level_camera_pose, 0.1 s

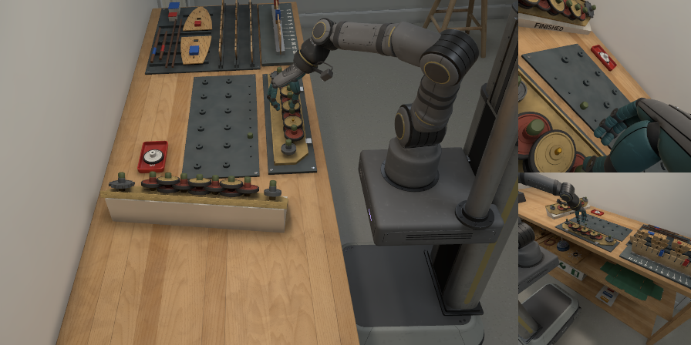R 39 774 1091, 0 100 0, -100 0 -2, 24, tips 13 21 105, 20 57 106, 6 58 106. Base. Camera 1673, -2 68 73, 100 4 0
R510694523500600500400500498024t500500500i500500500m500500500 B500500500

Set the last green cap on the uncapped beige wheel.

R497697518500600500400500498024t499500500m500499500
